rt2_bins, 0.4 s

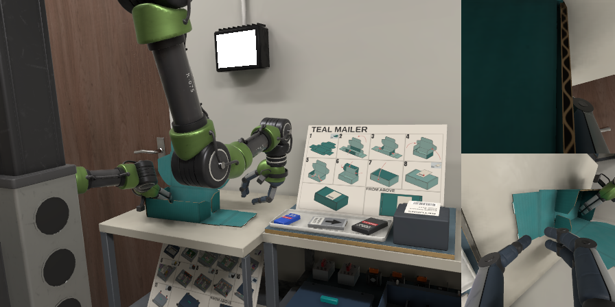R 542 -154 84, 6 69 -72, -14 72 68, 20, tips 0 -19 145, 12 18 146, -12 18 146. L 552 209 29, 78 2 -63, -4 100 -1, 5, tips 0 13 144, 12 -10 145, -12 -10 145. Base. Camera -515 -710 418, 85 50 -16, 50 -87 -6

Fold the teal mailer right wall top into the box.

0 128 131 95 153 130 131 214 128 128 128 128 128 128 128 128 128 128 128 128 128 128 128 255 128 128 128 128 129 128 128 129 128 128 128 128
